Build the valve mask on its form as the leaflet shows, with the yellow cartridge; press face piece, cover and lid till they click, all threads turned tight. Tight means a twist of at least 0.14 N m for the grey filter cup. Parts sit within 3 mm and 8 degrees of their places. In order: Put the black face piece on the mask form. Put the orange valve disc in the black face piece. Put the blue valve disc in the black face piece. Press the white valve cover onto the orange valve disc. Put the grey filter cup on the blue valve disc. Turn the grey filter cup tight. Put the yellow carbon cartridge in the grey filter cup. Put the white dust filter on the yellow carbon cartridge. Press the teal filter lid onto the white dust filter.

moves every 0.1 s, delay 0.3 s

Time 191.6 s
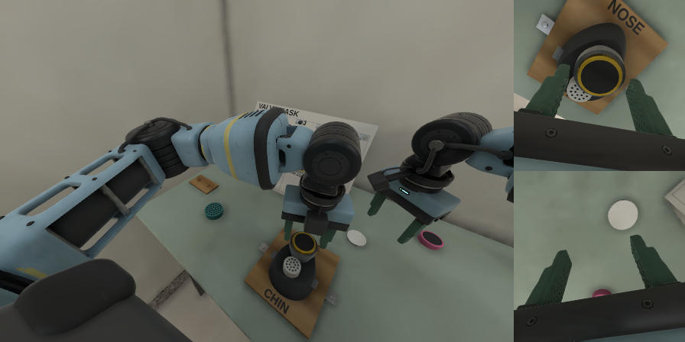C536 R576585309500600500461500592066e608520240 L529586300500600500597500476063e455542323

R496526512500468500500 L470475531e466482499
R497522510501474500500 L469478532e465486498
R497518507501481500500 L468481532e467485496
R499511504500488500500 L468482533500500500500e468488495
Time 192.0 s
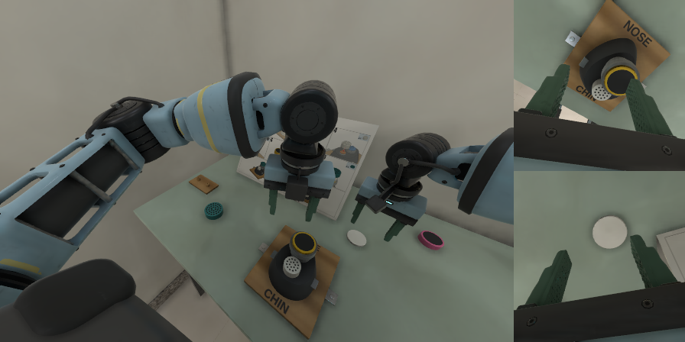C536 R574596314500600499421500561066e606528246 L519574309500600500597500476063e444533323

L468484533e471494495
R500501501 L470484532e474489493
L473486528e478489493
L478490522500500500500
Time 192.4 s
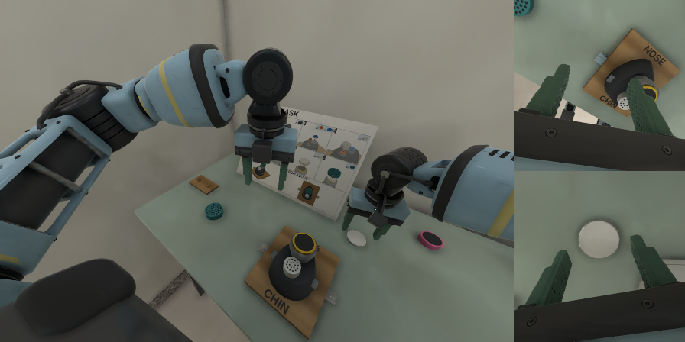C536 R573604318500600500406500535066e603534250 L506565323500600500597500476063e430528322

L484494516
L491496510
hold
L499499501
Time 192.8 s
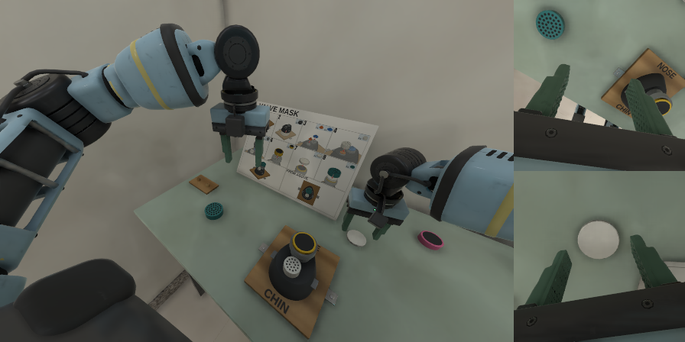C536 R573604318500600500406500534066e603534250 L494559335500600500597500476063e421524319

hold
L500500500
R500503499
R500508499
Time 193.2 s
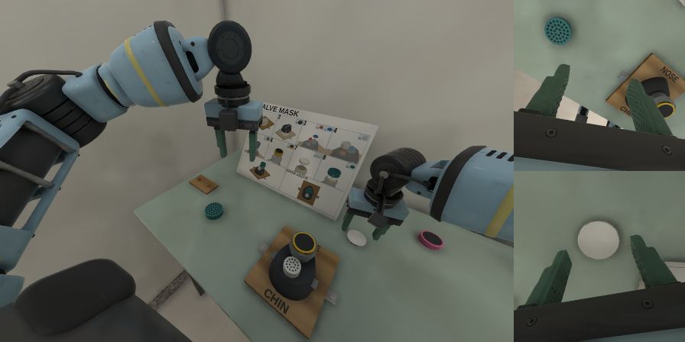C536 R573604318500600500406500534066e603534250 L492558338500600500597500476063e419525319

R500512499
R500513499
R500511499
R500508500
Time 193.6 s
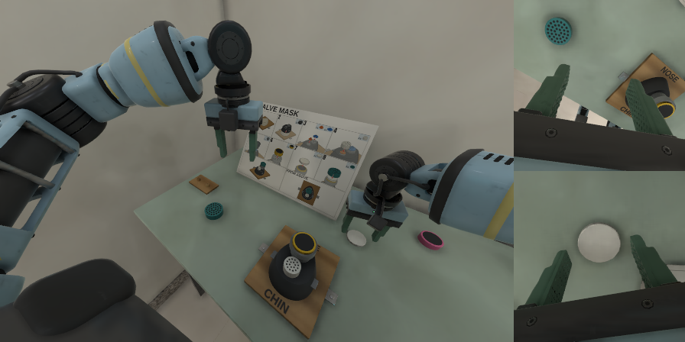C536 R573607318500600500406500535066e603535250 L492558338500600500597500476063e419525319

R500505500
hold
hold
hold
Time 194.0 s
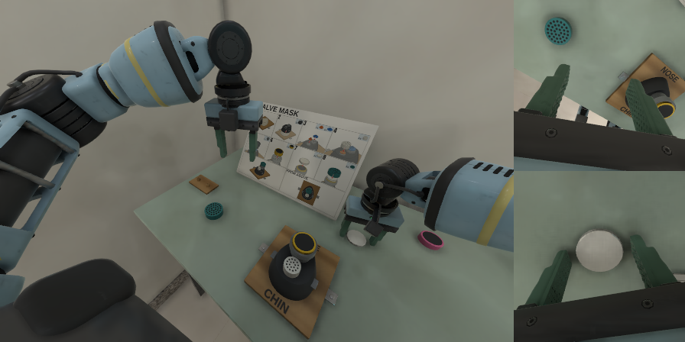C536 R573611317500600500406500535066e603537250 L492558338500600500597500476063e419525319

R500500500501500500460
R500500500501500500460
R500500501500500500460
R500500501500500500460
R500500500500500500490
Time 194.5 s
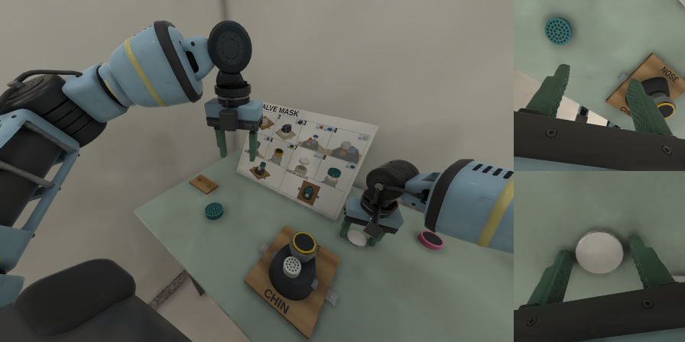C536 R573611317500600501406500534056e604538250 L492558338500600500597500476063e419525319

R500500500500500500490
R500496500500500500490
R500490500
R497481499
R492474497
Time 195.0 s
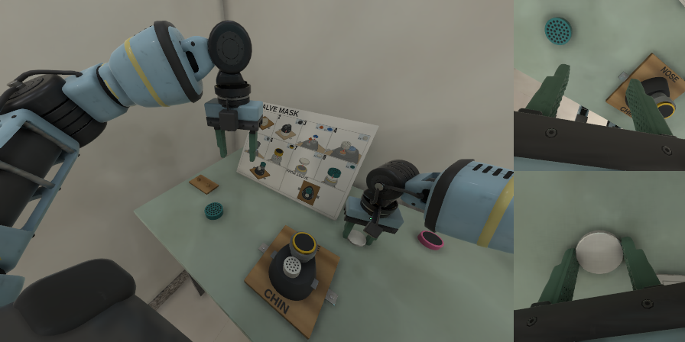C536 R573611317500600501406500535048e604538250 L492558338500600500597500476063e419525319

R485469494
R478465491e495477499
R471465489e492476500
R466468488e489478502
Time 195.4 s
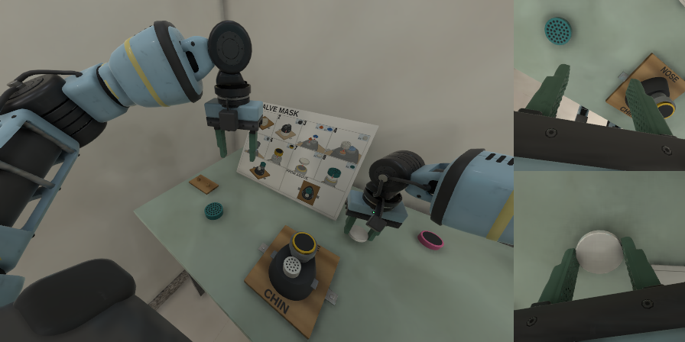C536 R571604317500600501406500534048e604534249 L492558338500600500597500476063e419525319

R463473486
R462475485
R460480484
R457485484
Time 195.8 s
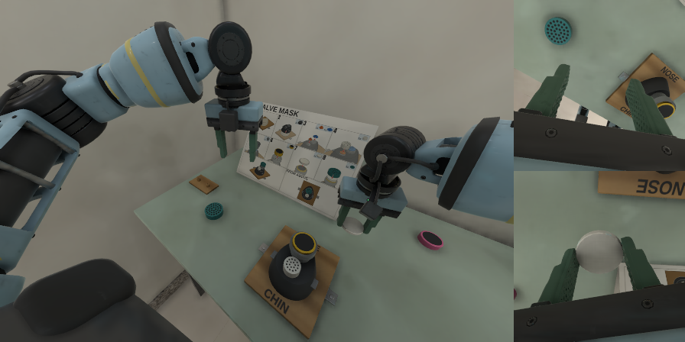C536 R560590312500600501406500534048e601524249 L492558338500600500597500476063e419525319

R458492484
R463499486
R472504489
R480507492
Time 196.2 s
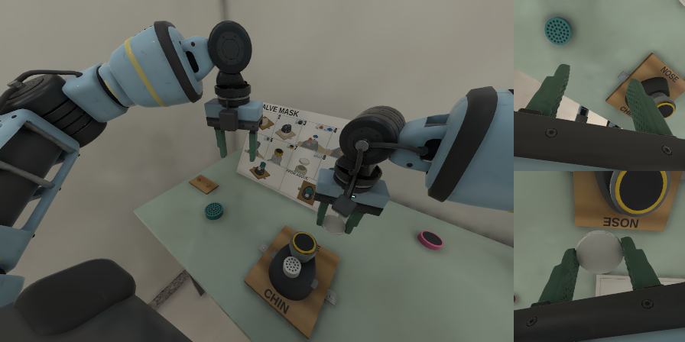C536 R542581305500600501406500534048e595518250 L492558338500600500597500476063e419525319

R488506496
hold
hold
hold
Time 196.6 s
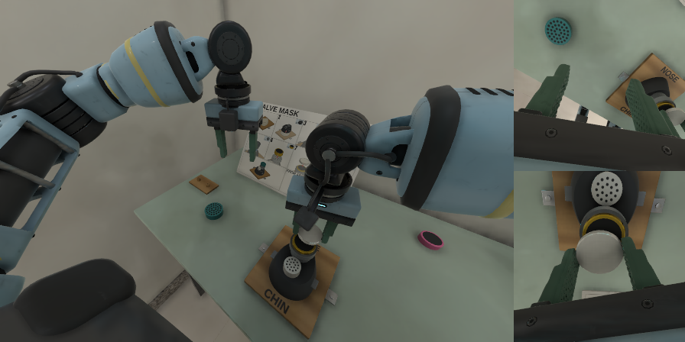C536 R530581300501600501406500534048e589516253 L492558338500600500597500476063e419525319

R500504499
R499507498
R499507499
R500505500
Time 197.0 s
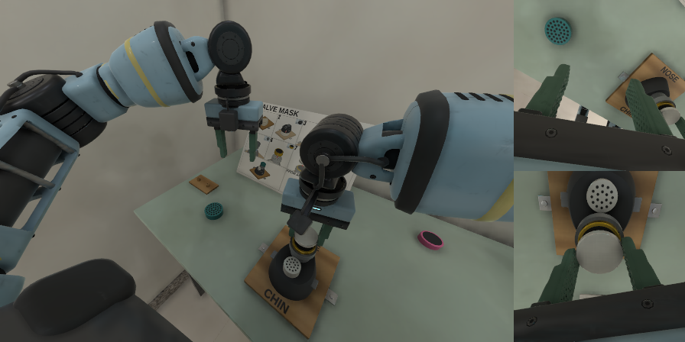C536 R528582300500600500406500534048e588517254 L492558338500600500597500476063e419525319

R500504500
R500503500
hold
hold
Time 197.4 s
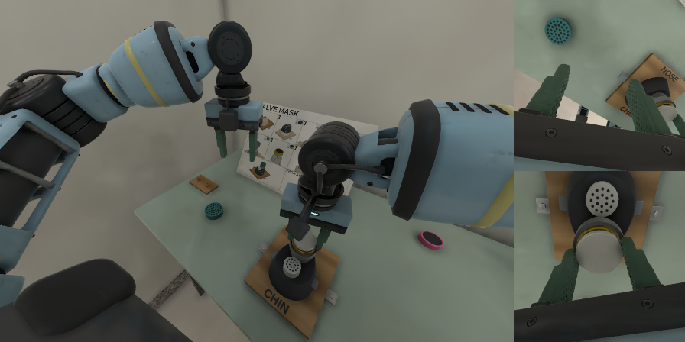C536 R528585299500600500406500534048e589518254 L492558338500600500597500476063e419525319

hold
R500500500500500500516 L500500500500500500514
hold
hold
hold
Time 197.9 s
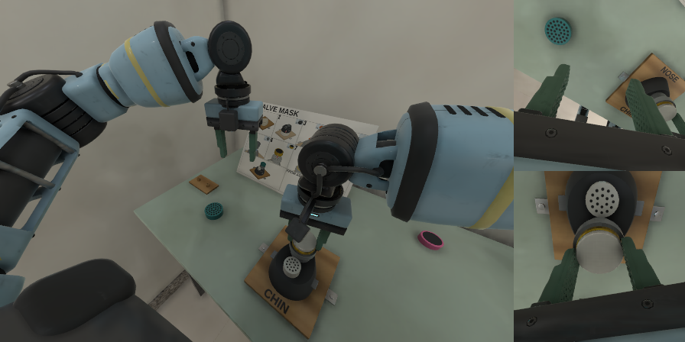C536 R528586300500600500406500534048e589518254 L492558338500600500597500476063e419525319

hold
hold
R500497500 L498504500
R500491500 L494512501
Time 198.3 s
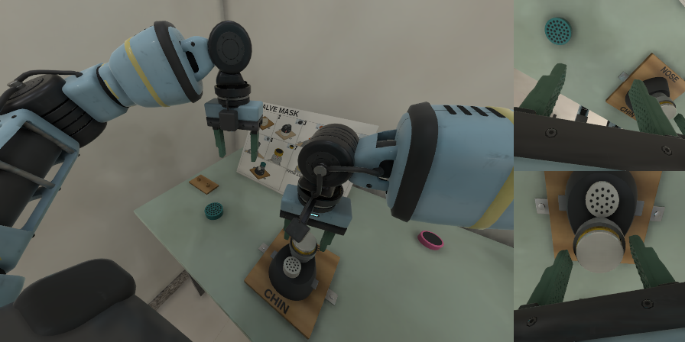C536 R528586300500600500406500534064e589518254 L492558338500600500597500476076e419525319

R507487500 L488523502
R518485501e511491490 L482532503
R530485501e519492485 L478539503
R540486502e524495482 L476544503
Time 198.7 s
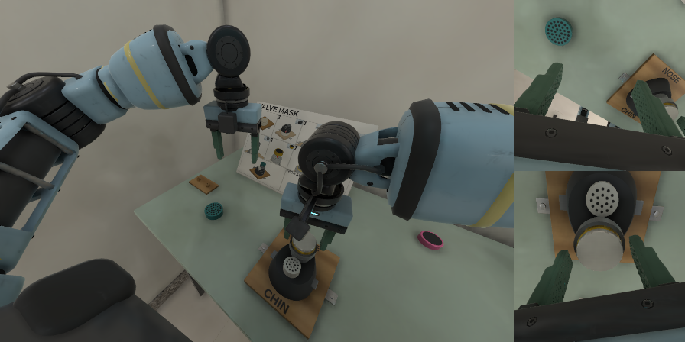C536 R528584299500600500406500534064e588518254 L490560338500600500597500476077e418526319

R545487502 L474548503
R547489502499500500500 L474549503
R547491502 L476546503e478517491
R547493502 L480541503e484511492
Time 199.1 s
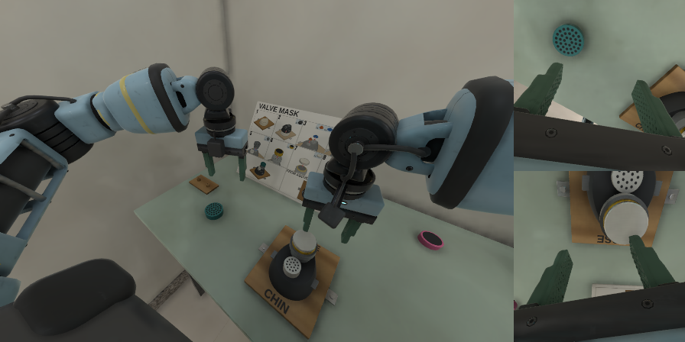C536 R540578300500600501406500534064e596515248 L482577339500600500597500476077e408534317

R548494502 L485533502e488512494
R548496502 L490524501e493509496
R545499501 L494515500
R539499501
